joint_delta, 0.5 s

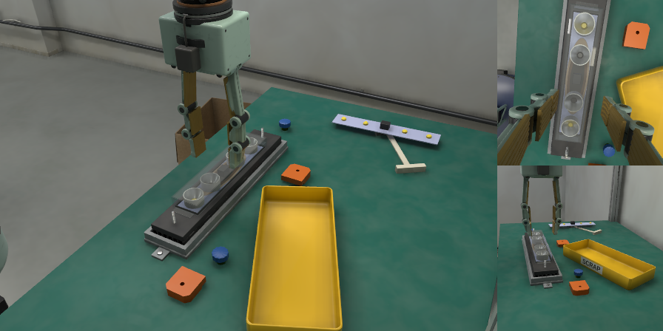R joints 57 35 129 -4 16 -53, 340 -496 121, -2 -1 -100, -2 -100 1, 70. Torso joints 166. Camera -242 -914 578, 70 42 -57, 49 -87 -4

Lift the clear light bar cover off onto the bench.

R478513492540493484500
